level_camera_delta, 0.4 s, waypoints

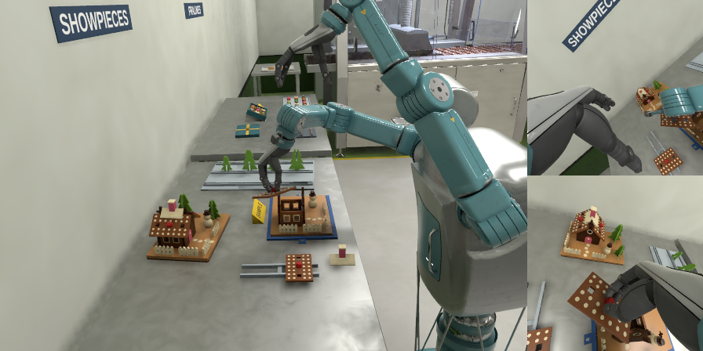R -1 525 1146, 11 94 -31, -71 29 64, 10, tips 15 33 124, 24 57 126, 7 59 125. L 89 187 1026, -6 100 0, 100 6 -5, 96, tips 15 12 123, 21 -106 124, 4 -106 125. Base. Camera 711, -2 39 92, 100 6 0

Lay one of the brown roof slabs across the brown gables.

R531501604482547484490t502513496i499494498m500493497 L500500500500500500500 B500500500
